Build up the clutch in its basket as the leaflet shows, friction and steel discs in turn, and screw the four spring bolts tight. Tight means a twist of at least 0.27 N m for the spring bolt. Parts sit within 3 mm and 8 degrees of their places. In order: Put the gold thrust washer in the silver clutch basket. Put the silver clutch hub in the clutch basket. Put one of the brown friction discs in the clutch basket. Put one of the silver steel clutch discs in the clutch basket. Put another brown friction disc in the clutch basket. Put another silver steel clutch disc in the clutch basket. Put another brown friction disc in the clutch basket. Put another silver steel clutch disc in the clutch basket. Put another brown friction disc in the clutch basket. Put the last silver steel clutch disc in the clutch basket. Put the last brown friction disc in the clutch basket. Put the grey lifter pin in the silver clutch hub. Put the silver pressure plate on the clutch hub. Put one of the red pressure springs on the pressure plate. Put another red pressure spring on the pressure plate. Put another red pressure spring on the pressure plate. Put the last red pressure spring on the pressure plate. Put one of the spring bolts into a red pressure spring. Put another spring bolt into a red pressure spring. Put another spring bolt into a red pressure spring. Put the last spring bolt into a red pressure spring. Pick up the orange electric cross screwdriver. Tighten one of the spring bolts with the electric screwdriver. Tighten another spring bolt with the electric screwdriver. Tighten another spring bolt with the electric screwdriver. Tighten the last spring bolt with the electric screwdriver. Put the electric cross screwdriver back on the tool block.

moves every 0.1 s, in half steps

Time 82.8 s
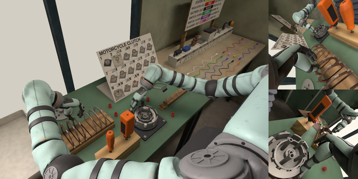C541 R513662396488599488429483432058t512491604i513587605m505536563e604631404 L449644365500600500428500431018t513476604i520445605m506445605e469605290

R501510502
R502504499
R502502499
R502502499t501501500
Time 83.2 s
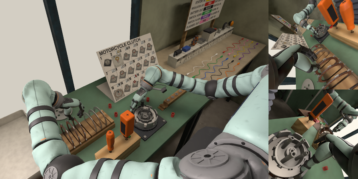C541 R513663396488599488429483432059t512491603i513587605m505536563e603631403 L449643365500600500428500431018t513476604i520445605m506445605e469605290

hold
R503502500
hold
R503502500
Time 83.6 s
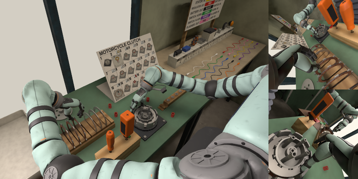C541 R513664396488599488429483432058t512491603i513587605m505536563e603631403 L449644365500600500428500431018t513476604i520445605m506445605e469605290

hold
R503502500
Rt501501500
R502496499
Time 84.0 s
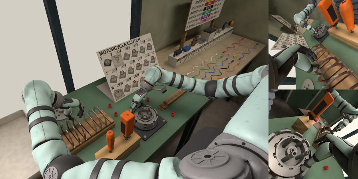C541 R513664396488599489429483432058t513491603i513587605m505536563e603631403 L449644365500600500428500431018t513476604i520445605m506445605e469605290

R502488496t501501500
R504476495t501500500
R505466494t501498499
R504474495t500499500
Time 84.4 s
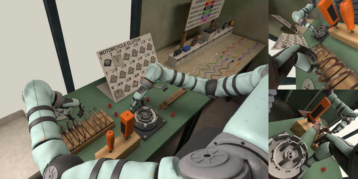C541 R513659395488599488429483432059t514491603i513587605m505536563e604631404 L449644365500600500428500431018t513476604i520445605m506445605e469605290

Rt499500501
hold
hold
hold
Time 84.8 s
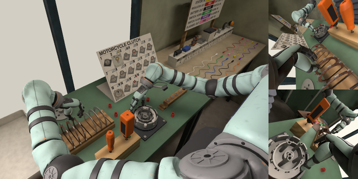C541 R513659395488599488429483432058t513492604i513587605m505536563e604630404 L449644365500600500428500431018t513476604i520445605m506445605e469605290

R507502500
R513510500
R516512501
R516512501
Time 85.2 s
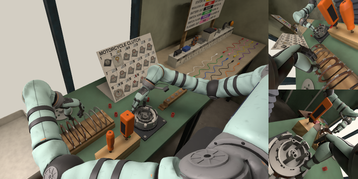C541 R516661396488599488429483432058t513491604i513587605m505536563e606631404 L449643365500600500428500431018t513476604i520445605m506445605e469605290

R510510500
R504506499
R502504499
R501502502
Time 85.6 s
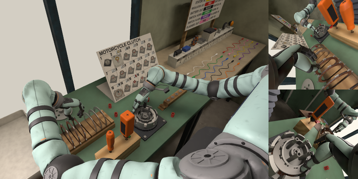C541 R516663396488599488429483432058t512491604i513587605m505536563e607632403 L449643365500600500428500431018t513476604i520445605m506445605e469605290

hold
hold
R503500500
R502500503
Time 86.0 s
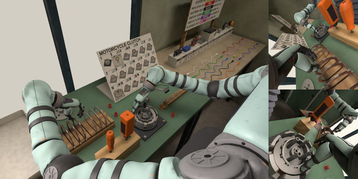C541 R516663396488599488429483432058t513491604i513587605m505536563e607632403 L449643365500600500428500431018t513476604i520445605m506445605e469605290

R502500503
R502498503
R502498503
R502498503
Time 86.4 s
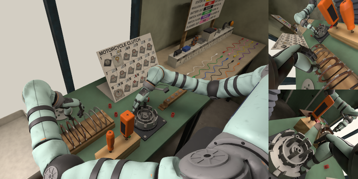C541 R516664397488598488429483432058t513491604i513587605m505536563e607632404 L449644365500600500428500431018t513476604i520445605m506445605e469605290

hold
R503496500
R503490500
R502484499
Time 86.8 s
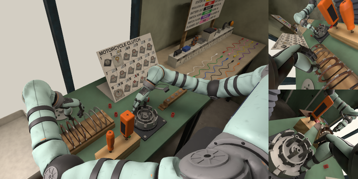C541 R516663398488599488429483432058t513491604i513587605m505536563e607632404 L449644365500600500428500431018t513476604i520445605m506445605e469605290

R501476492
R500470487
R501478492
hold
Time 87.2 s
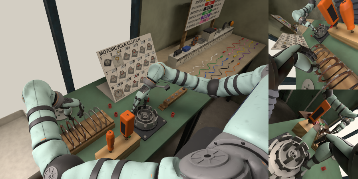C541 R516659396488599488429483432058t513491604i513587605m505536563e607631405 L449643365500600500428500431018t513476604i520445605m506445605e469605290

hold
hold
hold
L506508501500498500500
L507520502
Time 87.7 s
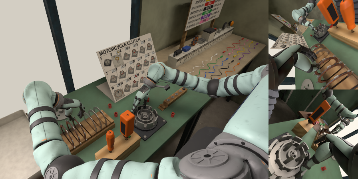C541 R516659396488599488429483432058t513491604i513587605m505536563e607631405 L450645365500600500428500430018t513476604i520445605m506445605e470605290

L504524502
L503522500
L502516499498500501500
L503510498
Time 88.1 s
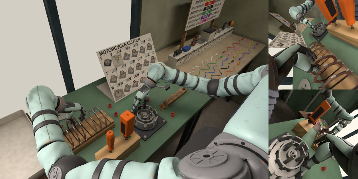C541 R516659396488599488429483432058t513491604i513587605m505536563e607631405 L450650366500600500428500431018t513476604i520445605m506445605e471607291

hold
hold
L502498499
hold
L503496500t500499500i500503500m500502500
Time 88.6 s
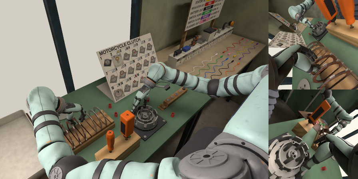C541 R516659396488599488429483432058t513491604i513587605m505536563e607631405 L450651365500600500428500431018t513476604i520445605m506445605e471608291

Lt500497500i500505500m500505500
hold
Lt500496500i500505500m500505500
Lt500496500i500505500m500505500
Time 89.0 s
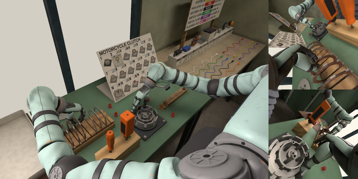C541 R516659396488599488429483432058t513491604i513587605m505536563e607631405 L450651366500600500428500431010t513473604i520450605m506450605e471608291

Li500505500m500505500
Lt500496500i500506500m499505500
Lt500496500i500505500m499505500
Lt500496500
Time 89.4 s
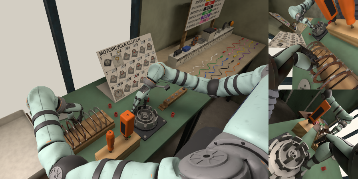C541 R516659396488599488429483432058t513491604i513587605m505536563e607631405 L450651366500600500428500430001t513469605i521456606m505455605e471608291

Lt500497499i499503499m500501499
Lt501491496i498505497m500503497
Lt502485494i497507497m500506496
L502494499t502484494i498507497
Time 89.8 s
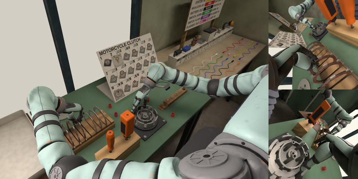C541 R516659396488599488429483432058t513491604i513587605m505536563e607631405 L450651366500600500428500430000t513468604i520457605m505456604e471608291

L503484498i498508497
L503472498m499507497
L502460499
L502454499
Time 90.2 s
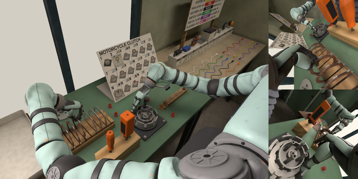C541 R516659396488599488429483432058t513491604i513587605m505536563e607631405 L450646365500600500428500430000t513467604i520457606m506457605e470606291

L504468499
hold
L502496499
hold
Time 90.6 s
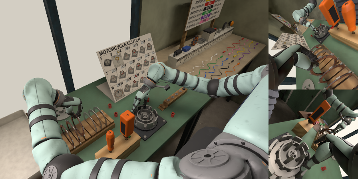C541 R516659396488599488429483432058t513491604i513587605m505536563e607631405 L450642366500600500428500430000t513467604i520457606m506456605e469604290

R502494499 L504492499
R503484498 L512476499502508506500
R507474502 L520456497504516512500
R527472523503498498500 L534434495507528520500
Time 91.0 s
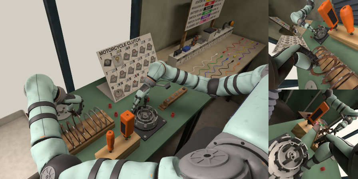C541 R516656396488599488429483432058t513491604i513587605m505536563e607630406 L452638365495600501424497435000t513467604i520457606m506456605e468603289

R548478542505496494500 L545422497510538527500
R561486552507496492500e536482528 L556422501510540530500
R566492556507494492500 L562430504509542528500
R566496556507494492500 L570446508509542528500
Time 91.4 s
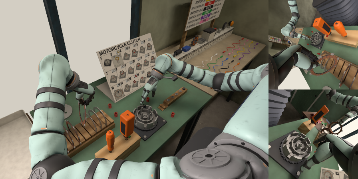C541 R529653407493599493431490429058t513491604i513587605m505536563e615626412 L462622366475596513410482459000t513467604i520457606m506456605e466597287

R566496558507494492500 L581460512508542531500e503494520
R564494557508494491500 L592476517508542531500e508504531
R562494554508496491500 L600488521508540531500e511508539
R546496538505496494500 L603498521508540531500e516510545
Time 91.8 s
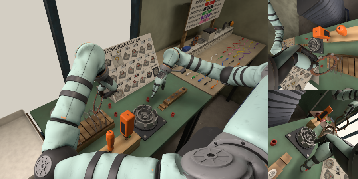C541 R543653420499600499433498426058t513491604i513587605m505536563e625620418 L481616370459586529409461487000t513467604i520457606m506456605e467597292

R527496523 L600502521510540530500
R513496510 L594508520509540528500
R504498502502500499500 L589518516508540531500
R502498499 L581526512508540531500e532528546
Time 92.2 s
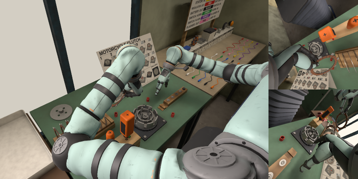C541 R547653424500600499434499425058t513491604i513587605m505536563e627618419 L500618376452574546419443507000t513467604i520457605m506456605e472599303

L573536511508540531500e537540540
L564546510508542531500e539548529
L558554507508540531500e540554517
L552562504507540532500e544560505
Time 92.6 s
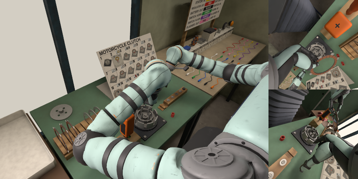C541 R547653424500600500434500425058t513491604i513587605m505536563e627618419 L517628380453557568444422528000t513467604i520457606m506456605e480609310

L547566500507540532500
L544568500508540531500
L540570500508538531500
L529568499507528522500
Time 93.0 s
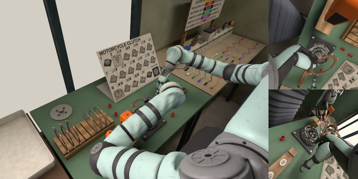C541 R547653424500600500434500425058t513491604i513587605m505536563e627618419 L527644382464542583476410536000t513467604i520457606m506456605e489621308

L516562498504516512500
L506548498
L500532497
L499518496500500500500
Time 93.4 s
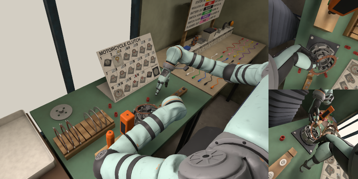C541 R547653424500600500434500425058t513491604i513587605m505536563e627618419 L530655382468539586483408535000t513467604i520457606m506456605e491626305

L499506496
hold
hold
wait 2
L498498497
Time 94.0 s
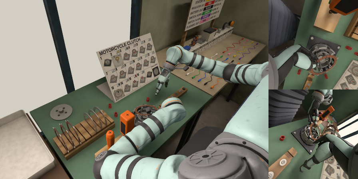C541 R547653424500600500434500425058t513491604i513587605m505536563e627618419 L530656382468539586483408536000t513467604i520457606m506456605e491626305

hold
hold
hold
L499502496504500502500
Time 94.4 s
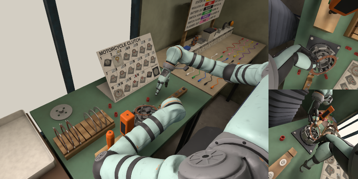C541 R547653424500600500434500425058t513491604i513587605m505536563e627618419 L529656382467539586484408535000t513467604i520457605m506456605e490626305

L498506494505500504500
L498510494
L500510497
L500508500
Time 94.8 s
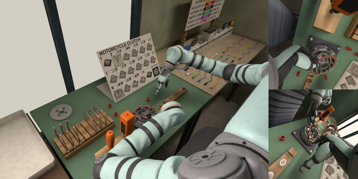C541 R547653424500600500434500425058t513491604i513587605m505536563e627618419 L529659381467537587485407534000t513467604i520457606m506456605e491627303

L500508500
L499508498
L500506497
L500502497
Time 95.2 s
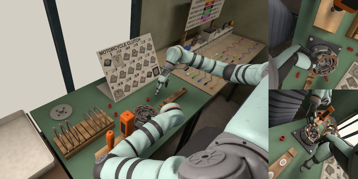C541 R547653424500600500434500425058t513491604i513587605m505536563e627618419 L529661381467537587485407534000t513467604i520457605m506456605e491627303

L499500498
L499500498
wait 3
Lt501493498i499503499m499504498
Lt501500500i500501500m500501500
Lt500501500i500499500m500499500
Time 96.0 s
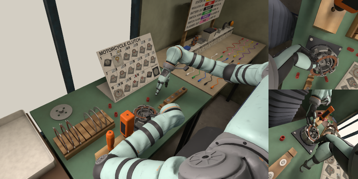C541 R547653424500600500434500425058t513491604i513587605m505536563e627618419 L529661381467537587485407534000t513469604i521456606m506456605e491627303

Lt500501500i500498500m500498500
Lt500501500i501495501m500497500
Lt500502500i500496500m500496500
Lt500508499i500489500m500489500
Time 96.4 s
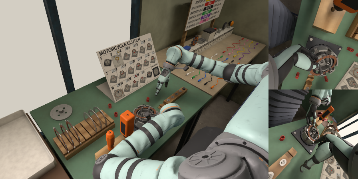C541 R547653424500600500434500425058t513491604i513587605m505536563e627618419 L529661381467537587485407534004t513471605i521453606m506455604e491627303

Lt500508500m500487501
Lt500505500i499494499m500485501
Lt500500501m500484503
L509496476m500483504
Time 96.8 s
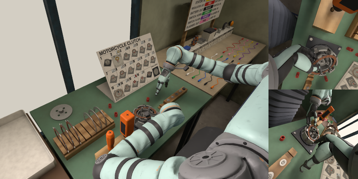C541 R547653424500600500434500425058t513491604i513587605m505536563e627618419 L529660381467537587485407534016t513477605i520446605m505451602e491627303

L522486436t500499500m500482505e504524465
L525472427m500488503
L518458450m500504500
L508464474501500502500m500509499
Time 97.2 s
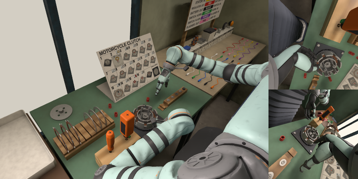C541 R547652424500600500434500425058t513491604i513587605m505536563e627618419 L533654369467537587485407534021t513476604i520445605m505439606e491631297

L503482490
hold
L500496500m500502500
hold
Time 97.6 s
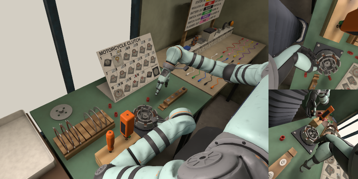C541 R547653424500600500434500425058t513491604i513587605m505536563e627618419 L533653369467537587485407534018t513476604i520445605m505445605e491631297

L497492500499494496500
L489484506497486490500
L479474515496476481500
L471466521494466472500
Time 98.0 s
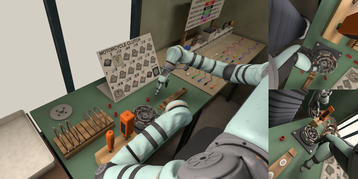C541 R547653424500600500434500425058t513491604i513587605m505536563e627618419 L530650371460543581470410533018t513476604i520445605m505446605e492631299

L466462525492462469500
L463460525492462469500
L463464525492460469500
L462470523492460469500e493482520
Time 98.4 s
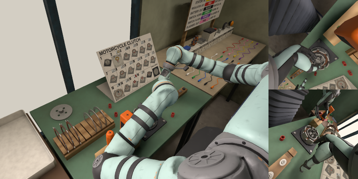C541 R547653424500600500434500425058t513491604i513587605m505536563e627618419 L522643376451557566444422526018t513476604i520445605m505446605e490626304

L461476521493460470500
L461482519495460469500
L460488517493460468500
L457496517492460469500
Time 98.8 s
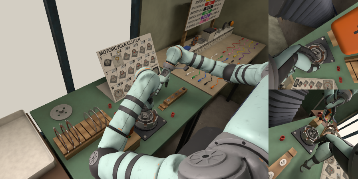C541 R547653424500600500434500425058t513491604i513587605m505536563e627618419 L512640381450575543418443506018t513476604i520445605m505446605e488623306

L457500517493460470500e500498500
L458504514493460470500e502502499
L457506512493462470500e499500498
L455508513495462469500
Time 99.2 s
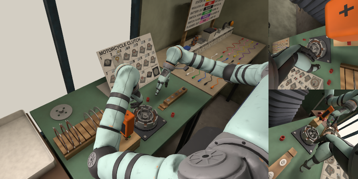C541 R547653424500600500434500425058t513491604i513587605m505536563e627618419 L503642384460588524409463483018t513476604i520445605m505446605e488622306

L450506512495460469500
L444506509492460469500
L434504504493460470500
L424502501493460470500
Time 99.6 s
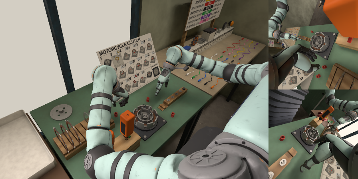C541 R547653424500600500434500425058t513491604i513587605m505536563e627618419 L489645386478597508412484455018t513476604i520445605m505446605e486620306

L416500497493460470500
L409500495496460471500
L422500495497466475500e490482507
L449498495497478485500
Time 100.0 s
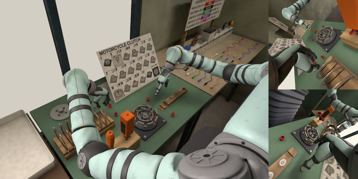C541 R547653424500600500434500425058t513491604i513587605m505536563e627618419 L472645385498600500425499433018t513476604i520445605m505446605e482616306

L475498496498488494500
L490496497
L498496497500498500500
hold
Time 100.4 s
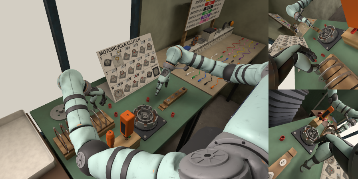C541 R547653424500600500434500425058t513491604i513587605m505536563e627618419 L470645385500600500428500430018t513476604i520445605m505446605e481615306

hold
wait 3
L503496498
hold
hold
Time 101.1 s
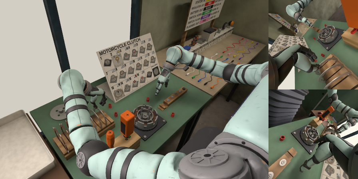C541 R547653424500600500434500425058t513491604i513587605m505536563e627618419 L470645385500600500428500430018t513476604i520445605m505446605e481615306

L503508500
L506520501
L504524499
L500522497
